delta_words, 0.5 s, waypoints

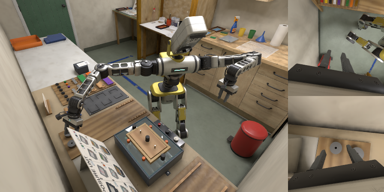R -424 800 601, -24 89 -40, -85 0 52, 66. L 516 686 812, 0 100 0, -53 0 85, 32. Base. Camera 888, 1 64 77, 100 -1 0

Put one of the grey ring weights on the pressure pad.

R left 2 down 53 near 13 tipaway 0 L right 0
